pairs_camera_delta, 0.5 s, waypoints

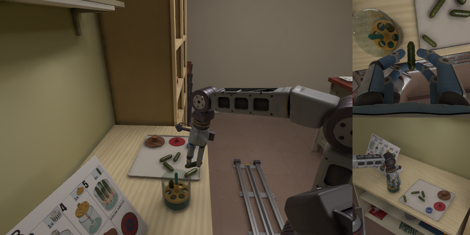R 72 161 788, -10 88 46, 26 -42 87, 23, tips 18 -20 147, 18 19 147, -18 16 150, -18 -15 149. Base. Camera 626, -3 -91 -42

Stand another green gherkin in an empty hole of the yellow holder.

position x=+26 y=+62 z=-31 rotation rx=-1.3 ry=-13.7 rz=-14.6 grip=+1 thumb thumb_x=+0 thumb_y=+1 thumb_z=+0 index index_x=+0 index_y=+0 index_z=+0 middle middle_x=+0 middle_y=-5 middle_z=-1 ring ring_x=+0 ring_y=+5 ring_z=-2 | base forward=+0 left=+0 turn_left=+0.0
